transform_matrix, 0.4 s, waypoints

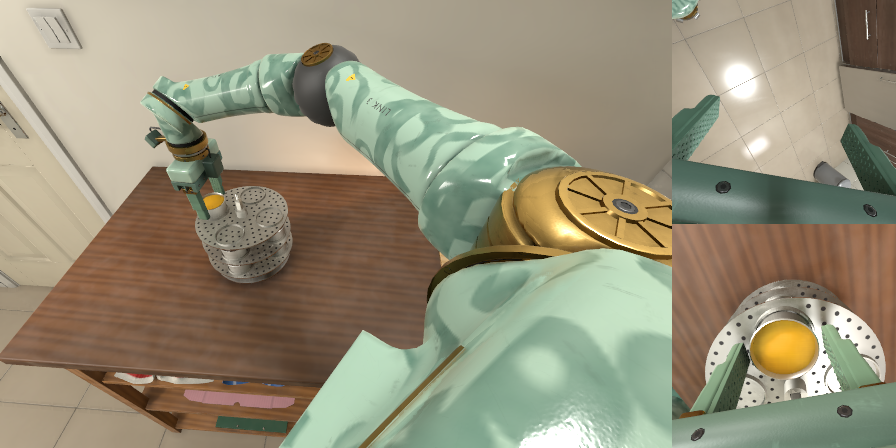R 596 -307 166, -1 -1 -100, 47 -88 0, 66. L 350 208 328, -19 48 -86, 4 88 48, 110. Base. Head -53 46. Camera 89 -65 608, 42 -56 -72, -80 -60 0
right matrix: 0.885 0.466 -0.008 0.596 0.466 -0.885 -0.010 -0.307 -0.012 0.005 -1.000 0.166; gripper: 0.066
left matrix: -0.981 0.042 -0.191 0.350 -0.056 0.876 0.478 0.208 0.187 0.480 -0.857 0.328; gripper: 0.110
base: 0.000 0.000 0.000
head: -0.933 0.798

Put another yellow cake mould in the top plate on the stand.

right matrix: 0.898 0.440 0.005 0.588 0.440 -0.898 -0.001 -0.325 0.004 0.003 -1.000 0.220
left matrix: -0.981 0.042 -0.191 0.350 -0.056 0.877 0.478 0.208 0.187 0.480 -0.857 0.328
